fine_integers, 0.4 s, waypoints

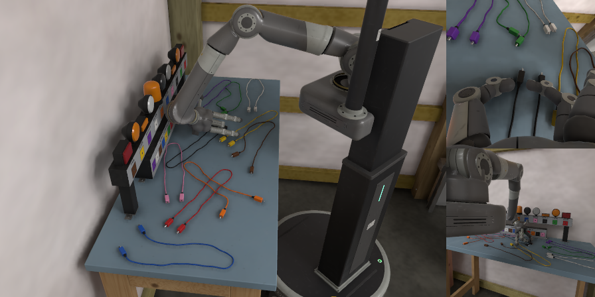R 495 288 868, 25 -73 -63, -89 -44 15, 20, tips 0 -23 158, 30 125 156, 0 20 160, -30 125 156. Base. Camera -620 1118 1778, 63 -50 -60, -62 -78 0
49470,28832,86844,20981,-12013,8675,1980,0,-2295,15798,3034,12510,15647,0,2014,15982,-3034,12510,15648,0,0,0

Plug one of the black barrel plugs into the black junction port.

49608,28555,86012,20999,-12013,8674,2005,0,-2301,15816,3034,12516,15635,0,2042,15997,-3034,12516,15636,23,0,1
